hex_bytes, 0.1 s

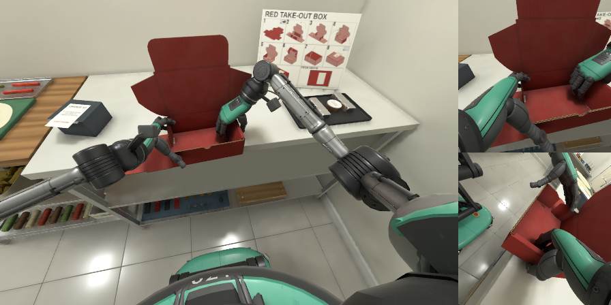R 25 405 388, 10 99 4, -96 10 -25, 31, tips 16 27 124, 21 72 125, 4 73 125, -12 71 122, -28 71 109. L -144 368 313, 52 79 33, 35 16 -92, 96, tips 16 32 110, 21 -123 112, 8 -126 112, -14 -124 112, -28 -117 93. Base. Head -11 46. Camera 427, 2 80 61, 100 -2 0

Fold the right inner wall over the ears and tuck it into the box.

8007EE7F2800800800D9380180B7F48007EB7F68008008007FF7EF7F58008008008008008008008008000007FB81A7FE8017F17FF800800800800800800800800800800800800800800
